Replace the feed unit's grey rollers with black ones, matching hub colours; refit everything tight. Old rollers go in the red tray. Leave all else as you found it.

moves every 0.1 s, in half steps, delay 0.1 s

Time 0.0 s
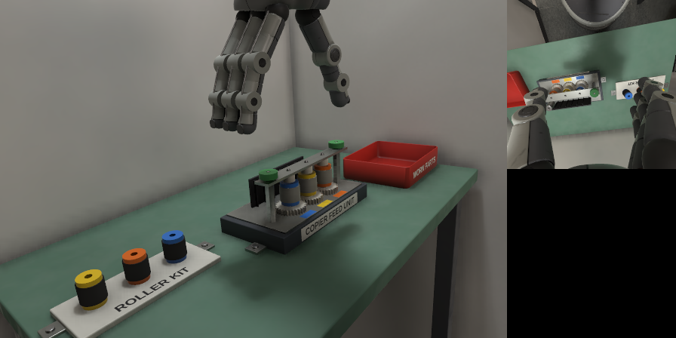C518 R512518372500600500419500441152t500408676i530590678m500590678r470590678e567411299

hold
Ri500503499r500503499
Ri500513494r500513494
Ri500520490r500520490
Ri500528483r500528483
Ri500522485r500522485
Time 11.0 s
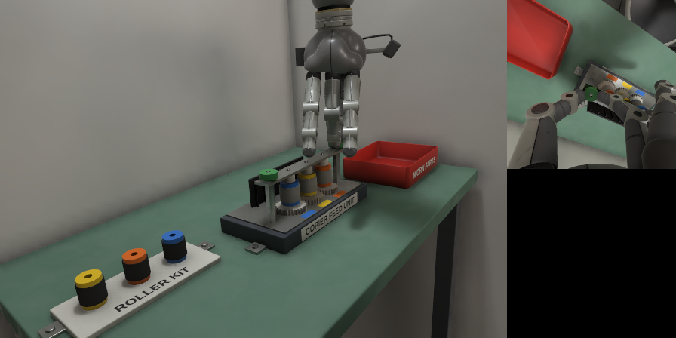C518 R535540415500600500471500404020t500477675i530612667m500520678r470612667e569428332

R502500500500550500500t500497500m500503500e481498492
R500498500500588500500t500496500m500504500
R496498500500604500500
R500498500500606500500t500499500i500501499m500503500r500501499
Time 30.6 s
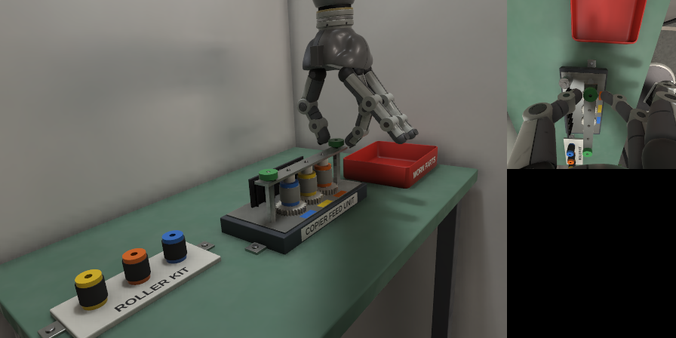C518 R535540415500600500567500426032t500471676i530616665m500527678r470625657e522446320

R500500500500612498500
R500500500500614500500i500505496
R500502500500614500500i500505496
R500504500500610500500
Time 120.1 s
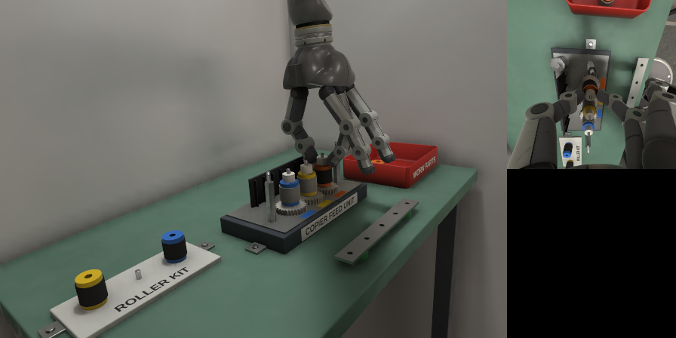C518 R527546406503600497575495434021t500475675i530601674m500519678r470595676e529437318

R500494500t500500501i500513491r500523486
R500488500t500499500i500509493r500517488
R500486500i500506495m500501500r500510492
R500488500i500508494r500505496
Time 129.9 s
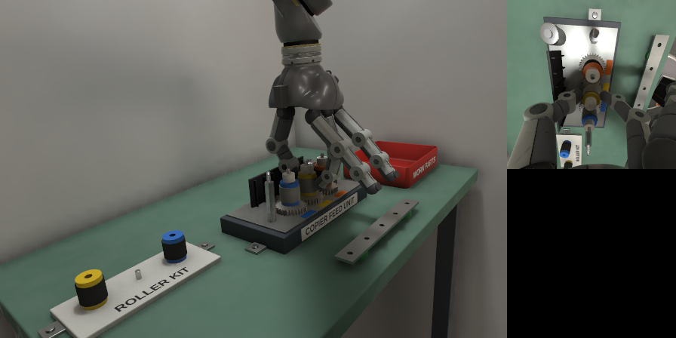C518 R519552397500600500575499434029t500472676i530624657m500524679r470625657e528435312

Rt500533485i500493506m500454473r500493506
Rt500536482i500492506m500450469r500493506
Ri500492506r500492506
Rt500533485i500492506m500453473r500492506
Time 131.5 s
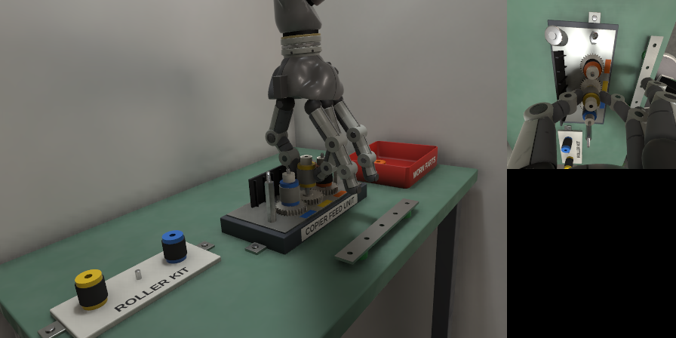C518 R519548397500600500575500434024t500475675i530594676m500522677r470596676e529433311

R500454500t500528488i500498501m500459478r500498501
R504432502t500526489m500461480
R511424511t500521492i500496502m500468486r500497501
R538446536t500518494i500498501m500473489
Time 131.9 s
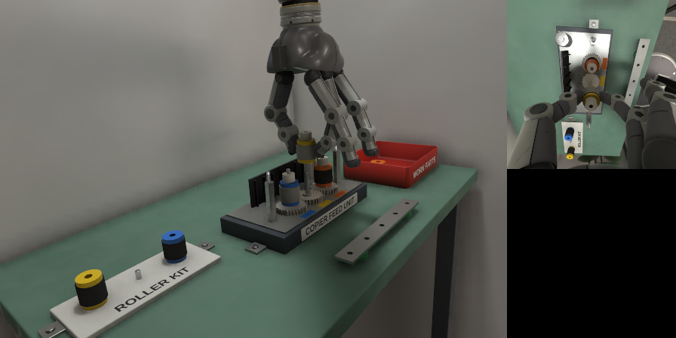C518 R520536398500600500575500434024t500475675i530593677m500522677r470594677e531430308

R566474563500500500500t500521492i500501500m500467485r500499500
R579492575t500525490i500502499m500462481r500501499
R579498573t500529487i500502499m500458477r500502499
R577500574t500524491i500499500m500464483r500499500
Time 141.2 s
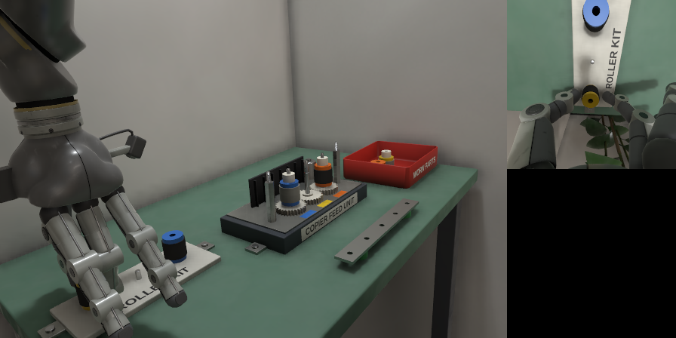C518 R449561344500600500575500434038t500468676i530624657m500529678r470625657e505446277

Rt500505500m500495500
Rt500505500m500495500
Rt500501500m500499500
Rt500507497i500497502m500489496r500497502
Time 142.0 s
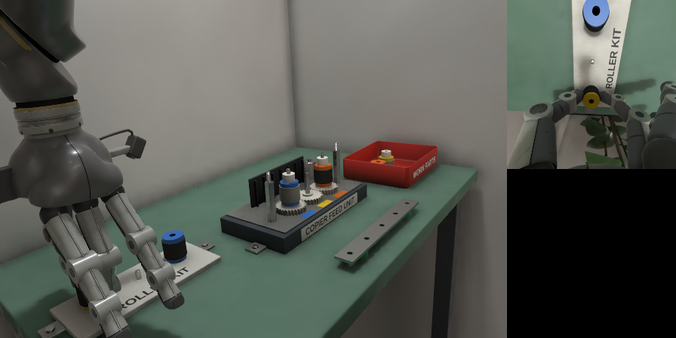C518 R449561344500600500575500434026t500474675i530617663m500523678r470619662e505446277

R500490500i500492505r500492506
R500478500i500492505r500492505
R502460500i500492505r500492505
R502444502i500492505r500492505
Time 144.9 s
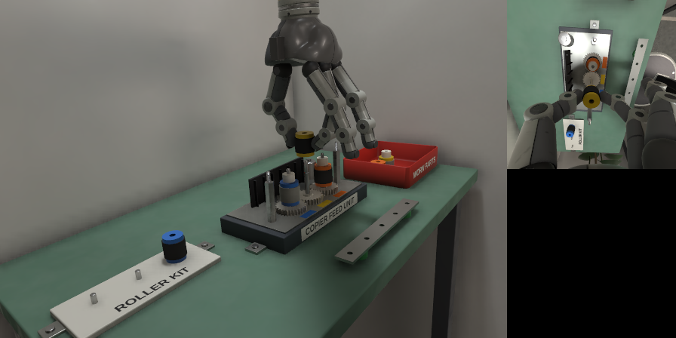C518 R519536397500600500575500434025t500474675i530594676m500523677r470595676e531429307

R500516498
R500520500
R500524500
R500534500
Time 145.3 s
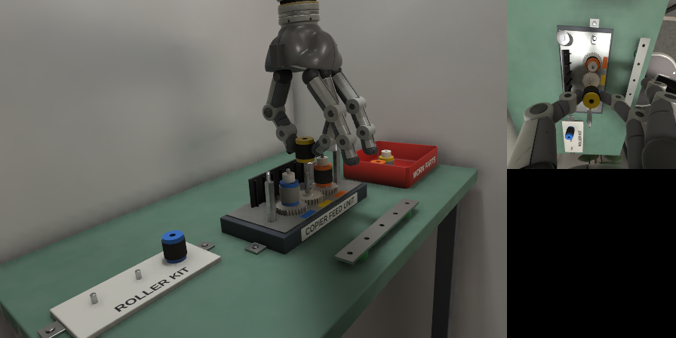C518 R519539397500600500575500434025t500474675i530594676m500523677r470595676e530430308

R500546500
R500550500
R500544500
R500532500
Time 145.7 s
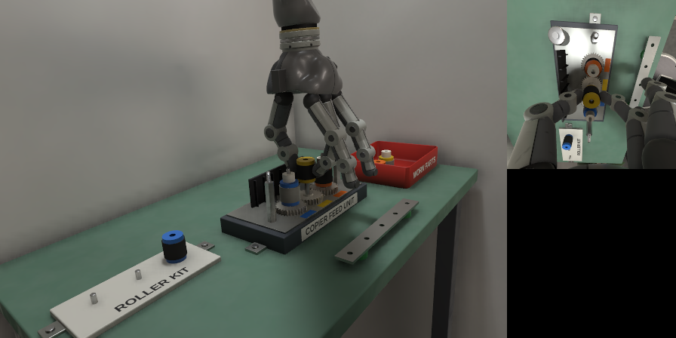C518 R519548397500600500575500434025t500474675i530594676m500523677r470595676e528434310

R500520500
hold
R500504498
hold
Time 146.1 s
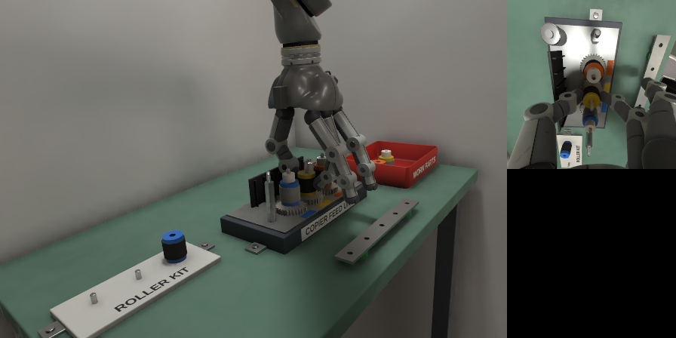C518 R519552397500600500575500434025t500474675i530594676m500523677r470595676e527435312

hold
Rt500510497m500485495
Rt500501500m500499500
Rt500498500m500501500
Rt500497500m500502500
Rt500496500m500503500
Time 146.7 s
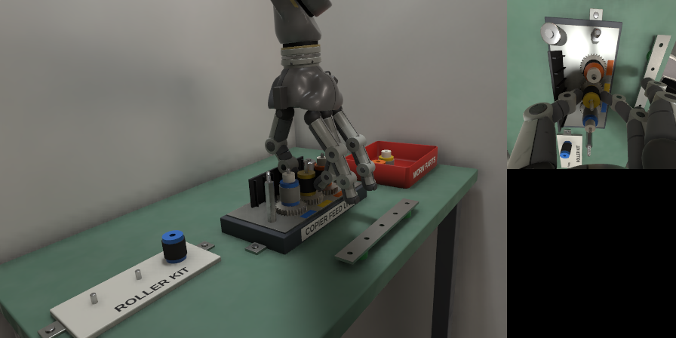C518 R519553397500600500575500434029t500473676i530594676m500525678r470595676e527435312

Rm500503500
Ri500502499m500503500r500502499
Rt500498500i500515492r500515492
R500490500i500520489m500502500r500517491
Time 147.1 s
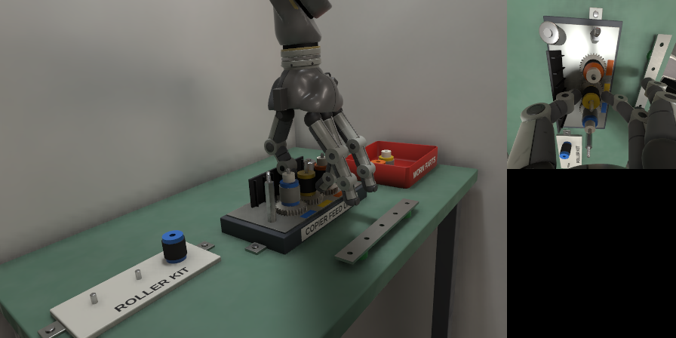C518 R519553397500600500575500434036t500469676i530595676m500528678r470596675e526435312

R500472500i500520488r500516490
R502450500i500516489r500515489
R502428502i500511492r500512491
R520428518i500507494r500509493
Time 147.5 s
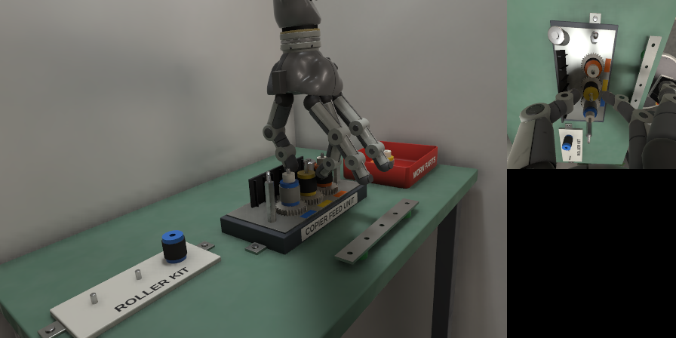C518 R519545397500600500575500434038t500468676i530619662m500530678r470617663e528433310

R547450545498500498500r500505496
R568476565i500502498
R575492572i500505496
R577498570498500498500
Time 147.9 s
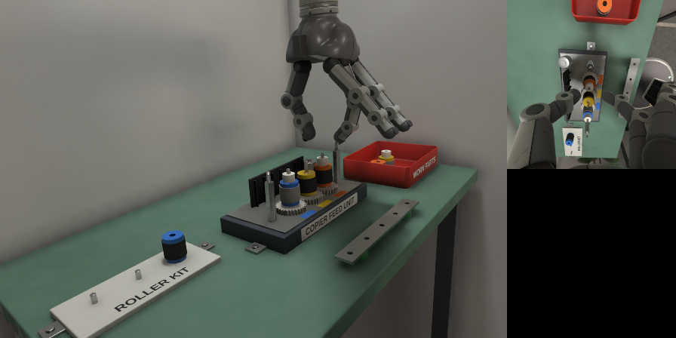C518 R530535408501600499575499434038t500468676i530621660m500530678r470624657e533432314

R577500572i500503497
R575502572500500498500
R577500572
R577504570500500498500
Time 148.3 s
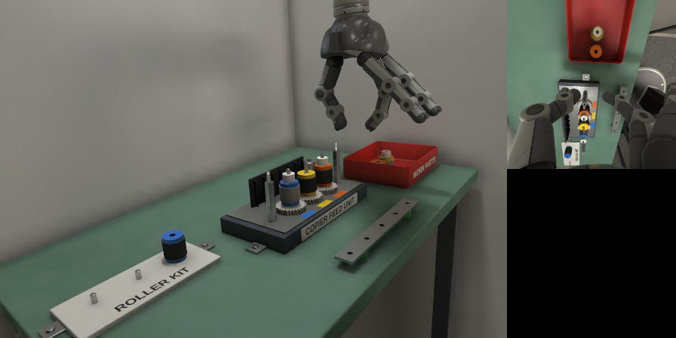C518 R547535424503600497575496434038t500468676i530625657m500530678r470625657e539439329

R577510570
R568524563
R554540550500502500500
R534548532
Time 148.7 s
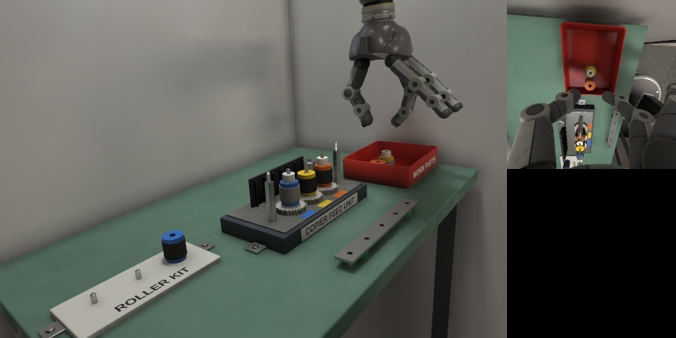C518 R563539438503600496575495434038t500468676i530625657m500530678r470625657e547449343

R514546515
R502528502
R498510498502500498500
R498502500
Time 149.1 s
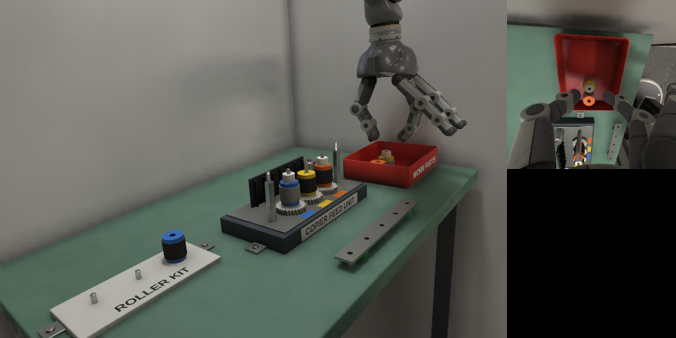C518 R566547441503600496575495434038t500468676i530625657m500530678r470624657e550455349

hold
hold
R500510500m500499500
R498522500t500505499i500497503m500492498r500498502
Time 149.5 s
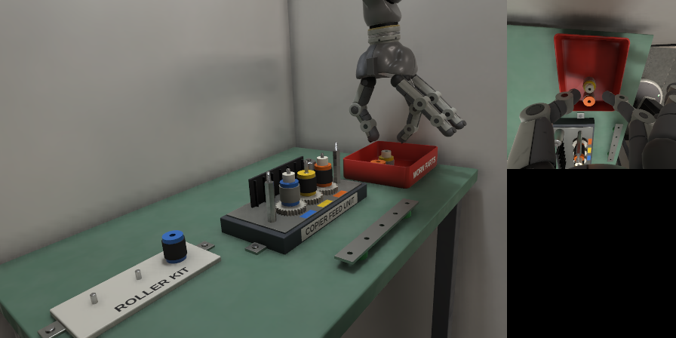C518 R566547441504600497575495434038t500468676i530625657m500530678r470624657e549455349

R498528502t500503500i500500501m500497500r500500499
R498528502t500505499i500499501m500494499r500499501
R500522500t500511497i500497503m500485496r500496504
R500516498t500502500i500501499m500498500r500501499
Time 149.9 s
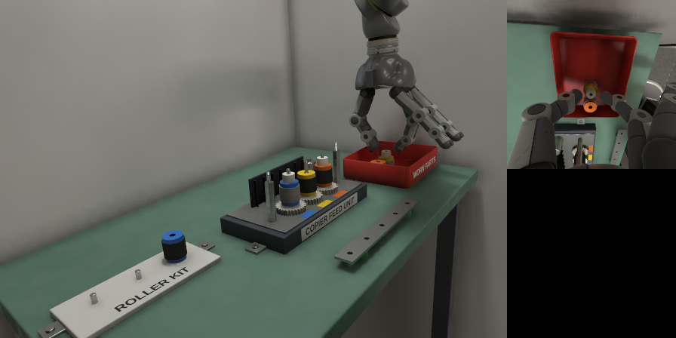C518 R566554442504600496575494434029t500472675i530623659m500524677r470624658e549458350

R500508498t500507498i500499501m500490497r500498502
Rt500496502i500503497m500509503r500504496
hold
Rt500495502m500509503r500504496
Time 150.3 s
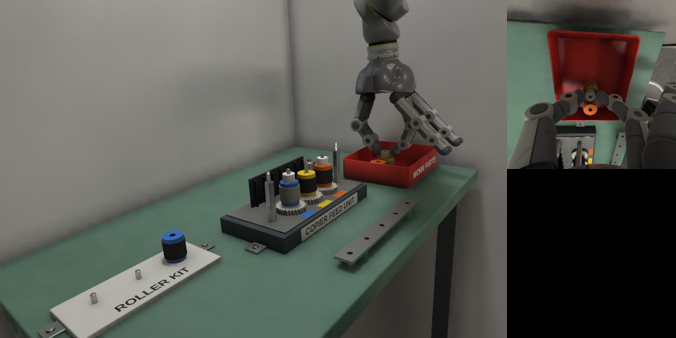C518 R566555442504600496575495434021t500476675i530623659m500520676r470621660e548458350

Ri500503497m500504501r500504496
Rm500501500
R498500500i500504496
hold
hold
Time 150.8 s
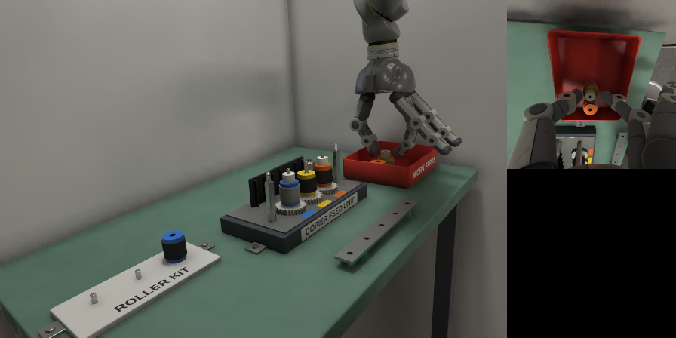C518 R566555442504600497575495434030t500472676i530622659m500526678r470621660e548458350

hold
Rt500505500i500503497m500495500r500503497
hold
Rt500505500
Rt500505500m500495500r500504496
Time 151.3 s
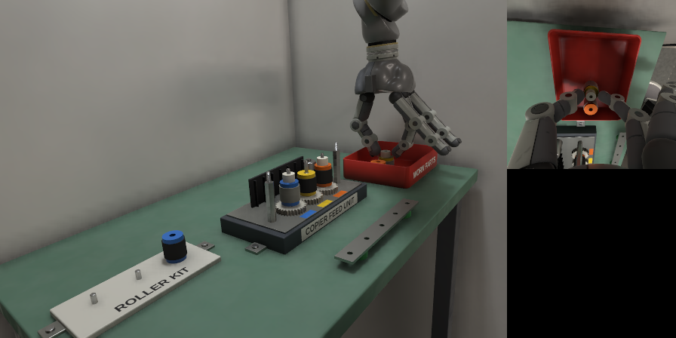C518 R565555442504600497575495434023t500476676i530621660m500522678r470620661e548458350

Rt500505500m500495500
Rt500505500m500495500
Rt500501500m500499500
Rt500505498i500502498m500493497r500503497
Rt500509496i500498502m500486494r500499501
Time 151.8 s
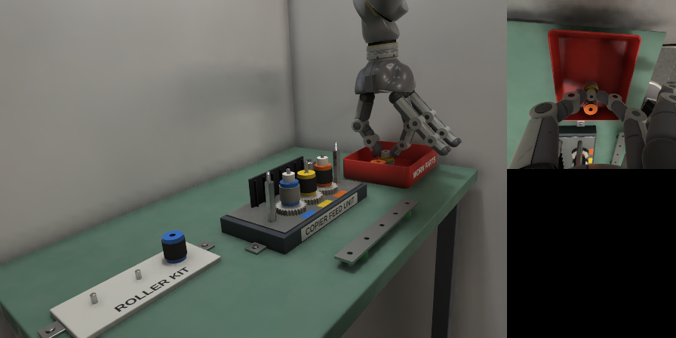C518 R565555442504600497575495434016t500479676i530621660m500519679r470620661e548458350

Rt500511495i500494505m500482492r500495504
Ri500492506m500483493r500493505
Rt500511496i500492506m500483493r500493505
R500490500i500494504r500493505
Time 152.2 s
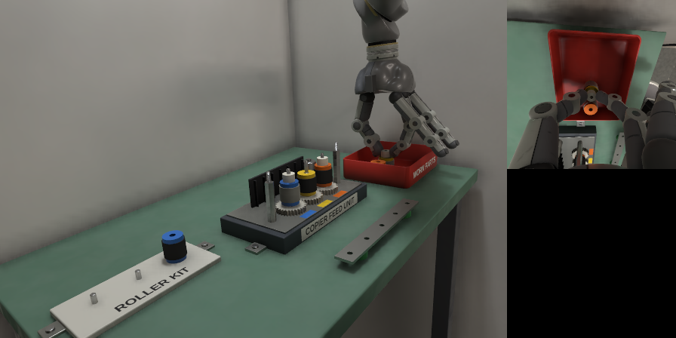C518 R565555442504600497575495434013t500481675i530616665m500517677r470615665e548458350

R500474500i500494504r500492505
R496454496
R491436493i500494504
R480428480r500495502
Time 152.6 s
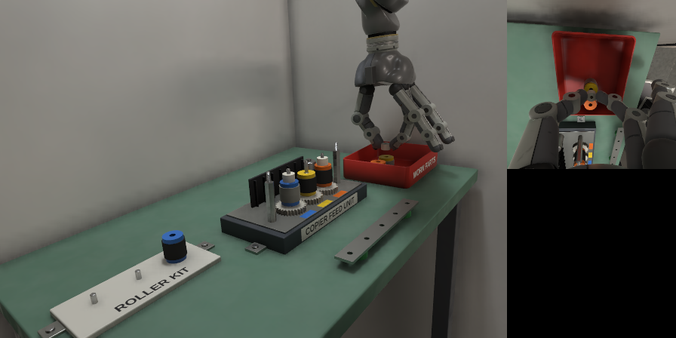C518 R565550441504600497575495434013t500481675i530608670m500517677r470606671e549456349

R461434462
R443452446i500499500r500495503
R432474437r500494503
R430490434
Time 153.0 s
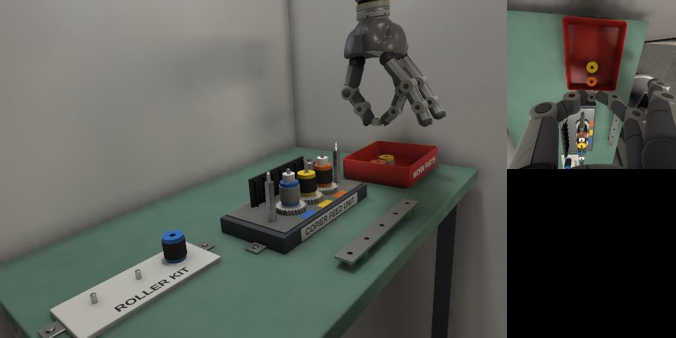C518 R557536434504600497575495434013t500481675i530604673m500517677r470601674e545446340

R428498432i500497502r500497501
R428498432i500495502r500498501
R430498434
R430498434
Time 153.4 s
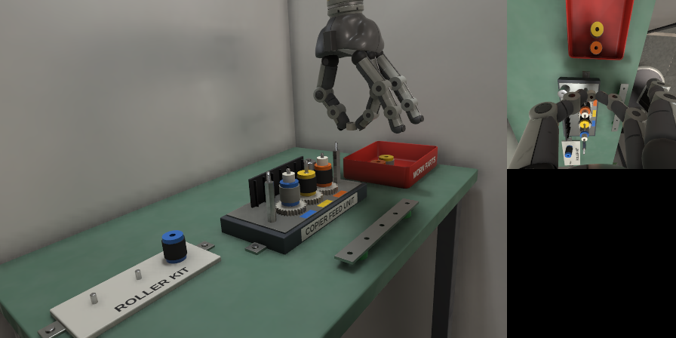C518 R541534418504600497575495434013t500481675i530601674m500517677r470596676e536438326

R428500432i500496501
R432502435
R439506443
R457514459
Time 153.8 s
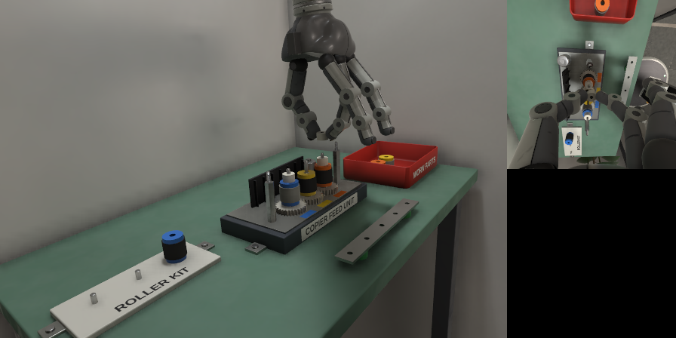C518 R525534404504600497574495433013t500481675i530595676m500517677r470595677e531432313

R477524476
R491522493
R498510498
hold
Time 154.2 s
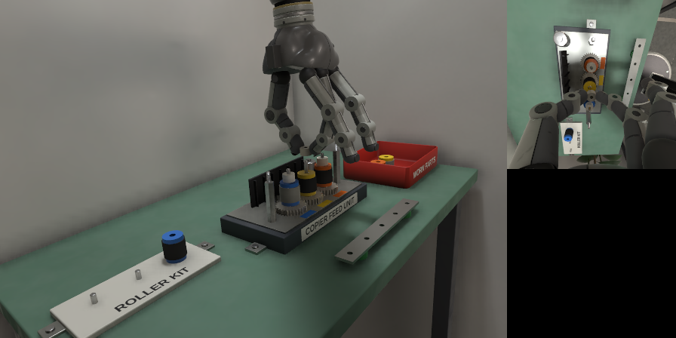C518 R519539398504600497574495434013t500481675i530595676m500517677r470595677e528432309

hold
hold
R500510500
R500518500
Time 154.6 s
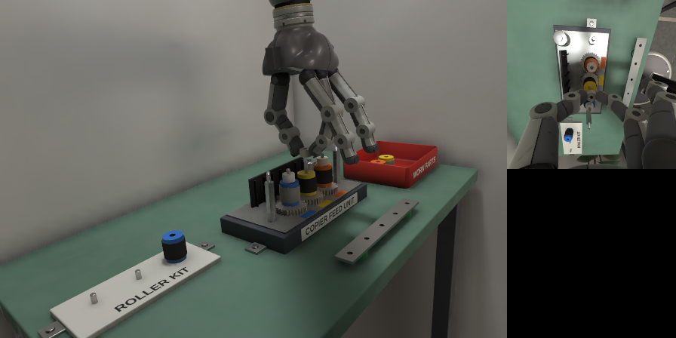C518 R519539397504600497575495434013t500481675i530595676m500517677r470595677e528432309

R500522500
R502520500
R502520500
R500518500
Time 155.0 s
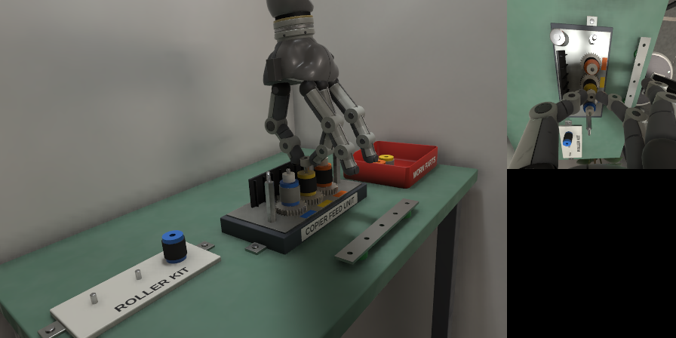C518 R519543397504600496575495434013t500481675i530595676m500517677r470595677e527434310

R500512500
hold
hold
Rt500505498m500491497
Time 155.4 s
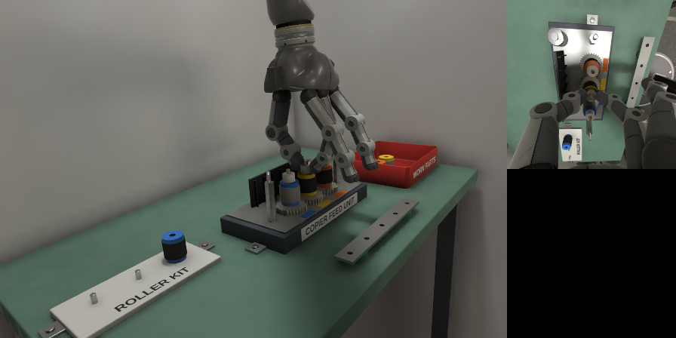C518 R519546398504600497575495434013t500481675i530595676m500517677r470595677e527435311

R500500498t500501500m500499500
Rt500498500m500501500
Rt500497500m500503500
Rm500503500
Rt500498500i500502499r500502499
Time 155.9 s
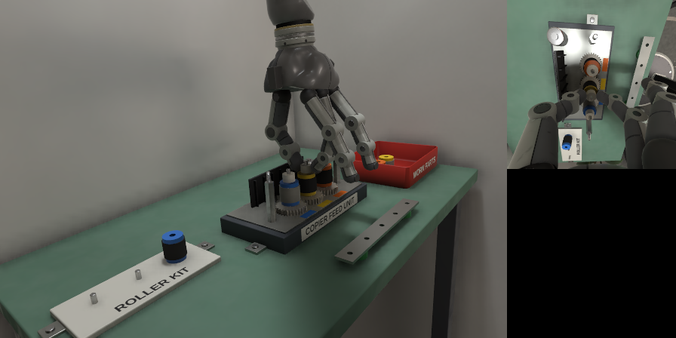C518 R519545397504600497575495434017t500479676i530595676m500519678r470595677e527435311

hold
Rt500499500i500513494r500513493
R500496502t500499500i500516491m500501500r500517490
R500492500t500499500i500520488r500518489
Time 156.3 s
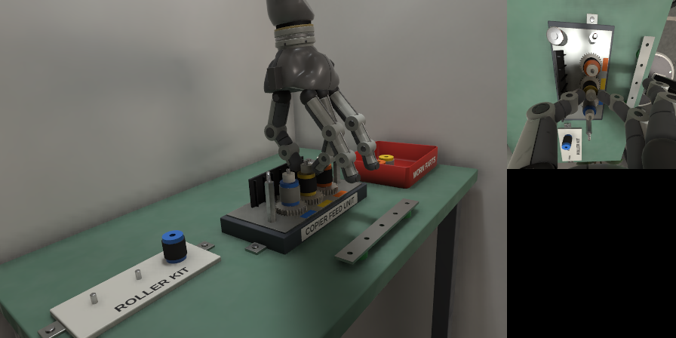C518 R519546397504600496575495434021t500477676i530599674m500521678r470598675e527435311

R500488500t500499500i500517488m500501500r500516489
R500488500t500499500i500513491r500513490
R500490500i500507494
Ri500504497r500505496
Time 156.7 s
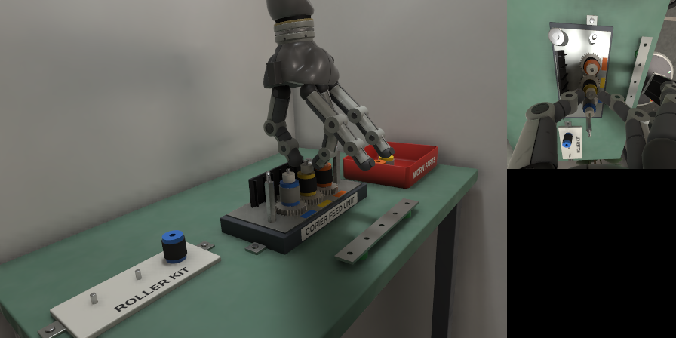C518 R519543397504600496575495434023t500476676i530621660m500522678r470620661e527434310

hold
hold
Rt500505500m500495500
hold
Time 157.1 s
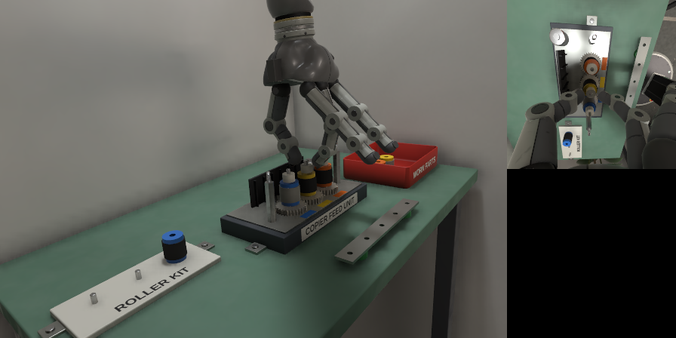C518 R519543397504600497575495434023t500476676i530625657m500522678r470625657e527434310

hold
Rt500505500m500495500
Rt500505500m500495500
Rt500505500m500495500
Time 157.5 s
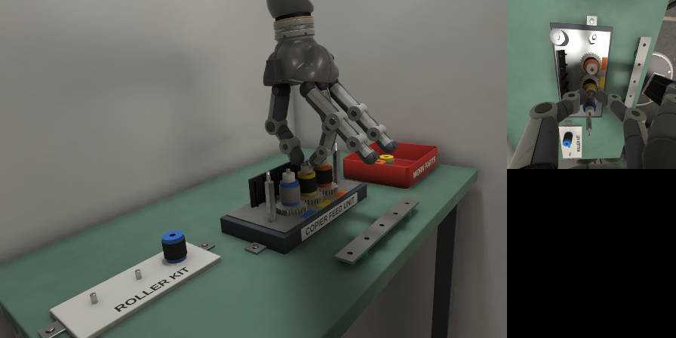C518 R519543397504600497575495434012t500481676i530625657m500516678r470625657e527434310

Rt500505500m500495500
Rt500499500m500499500
Rt500504498i500499501m500493497r500499501
Rt500506498i500498502m500491497r500498502
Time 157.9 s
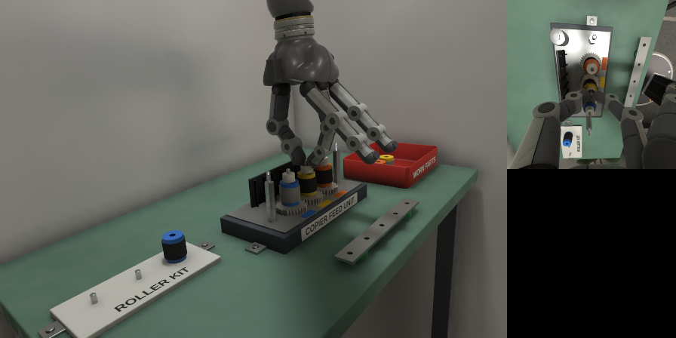C518 R519543397504600497575495434006t500484676i530625657m500513678r470625657e527434310

Ri500497502r500497502
Ri500497502m500493498r500497502
R500504500t500505499i500498502m500492497r500498502
R500508500t500506498i500495504m500491496r500495504
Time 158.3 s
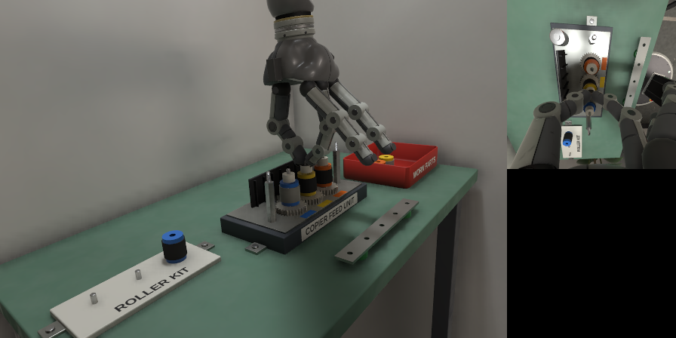C518 R519543397504600497575495434000t500487675i530621660m500510677r470621660e527434310

R500514500t500507497m500489495
R500518500t500507497i500498502m500488495r500498502
R500522500
R500526500t500508497m500485494
